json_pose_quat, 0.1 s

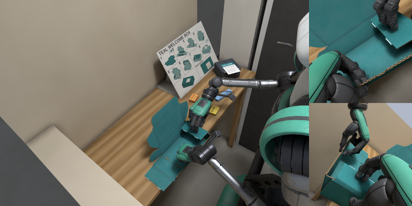R 389 -15 71, 3 32 -95, 12 94 33, 39, tips 15 20 124, 24 74 125, 6 74 126, -10 40 66, -22 39 59. L 352 134 36, -7 -14 -99, -98 18 4, 0, tips 15 -38 124, 23 -53 125, 6 -53 125, -10 -40 64, -22 -39 58. Base. Camera 108 590 910, 47 -54 -70, -82 -55 -13
{"right": {"position": [0.389, -0.015, 0.071], "rotation": [0.005, 0.064, 0.984, 0.165], "gripper": 0.039, "thumb": [0.015, 0.020, 0.124], "index": [0.024, 0.074, 0.125], "middle": [0.006, 0.074, 0.126], "ring": [-0.010, 0.040, 0.066], "little": [-0.022, 0.039, 0.059]}, "left": {"position": [0.352, 0.134, 0.036], "rotation": [0.070, 0.638, -0.766, 0.030], "gripper": 0.000, "thumb": [0.015, -0.038, 0.124], "index": [0.023, -0.053, 0.125], "middle": [0.006, -0.053, 0.125], "ring": [-0.010, -0.040, 0.064], "little": [-0.022, -0.039, 0.058]}, "base": [0.000, 0.000, 0.000]}

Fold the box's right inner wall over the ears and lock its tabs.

{"right": {"rotation": [0.005, 0.064, 0.984, 0.164], "gripper": 0.040, "thumb": [0.015, 0.019, 0.124], "index": [0.024, 0.073, 0.125], "middle": [0.007, 0.074, 0.125], "little": [-0.021, 0.039, 0.059]}, "left": {"position": [0.356, 0.133, 0.036], "rotation": [0.109, 0.633, -0.766, -0.015], "thumb": [0.018, -0.063, 0.112], "index": [0.020, -0.041, 0.120], "middle": [0.005, -0.039, 0.118], "ring": [-0.010, -0.040, 0.061], "little": [-0.021, -0.039, 0.056]}}
